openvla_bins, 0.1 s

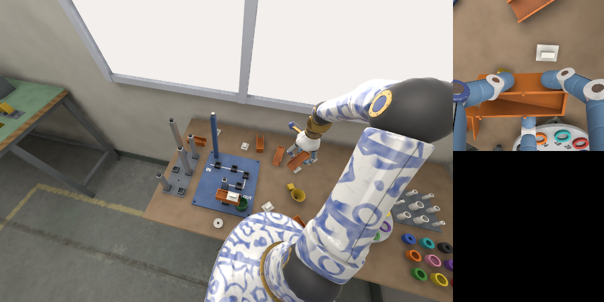R 315 21 785, 1 57 82, 99 -10 6, 41, tips 0 -26 145, 23 11 145, -29 17 147. Base. Camera 814, 0 -57 -82

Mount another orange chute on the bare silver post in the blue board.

109 130 123 129 123 120 46 128 128 128 128 128 128 128 128 128 128 128 128
